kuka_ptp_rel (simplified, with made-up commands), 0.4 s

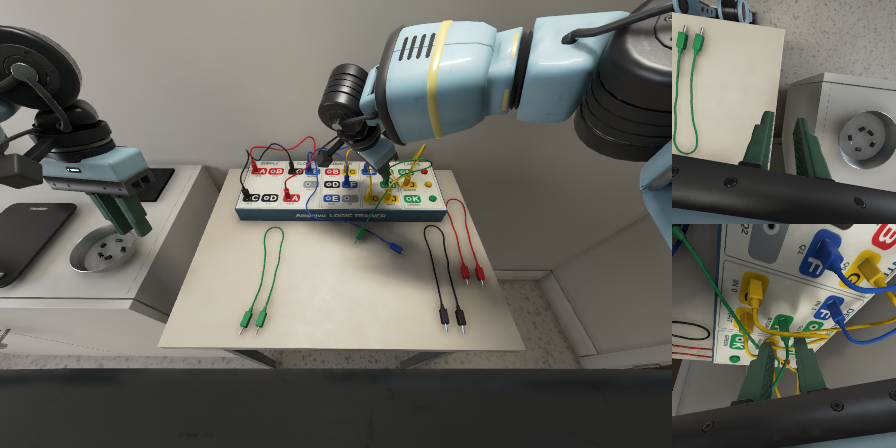R joints 136 6 -119 76 -92 85 -55, 612 -101 906, 27 -42 -87, 84 54 0, 22. L joints 131 61 -94 111 -71 105 -135, 415 320 961, -28 3 -96, 11 99 0, 22. Torso joints 371. Base. Head 0 54. Camera 200 0 1263, 59 0 -81, 0 -100 0

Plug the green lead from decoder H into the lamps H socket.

R: PTP_REL {A1 1.67, A2 7.27, A3 7.09, A4 6.44, A5 8.37, A6 -2.32, A7 -7.69}
